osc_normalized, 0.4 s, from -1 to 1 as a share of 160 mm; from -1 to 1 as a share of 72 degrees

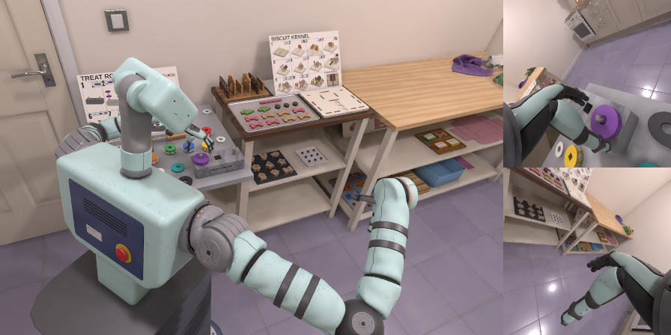R 430 -499 267, 0 0 -100, 100 0 0, 81, tips 13 -10 103, 18 89 104, 3 90 105. L 524 197 112, 1 -1 -100, -54 84 -1, 75, tips 13 5 104, 20 -83 105, 6 -83 105. Base. Camera -288 -478 942, 67 35 -65, 52 -85 8

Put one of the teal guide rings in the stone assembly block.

[0.000, 0.000, 0.000, 0.000, 0.000, 0.000, -1.00, 0.000, 0.000, 0.000, 0.000, 0.000, 0.000, 0.000, 0.000, 0.000, -0.114, 0.218, 0.131, 0.003, -0.002, -0.208, -0.87, 0.000, 0.000, 0.000, 0.000, 0.000, 0.000, 0.000, 0.000, 0.000, 0.000, 0.000, 0.000]
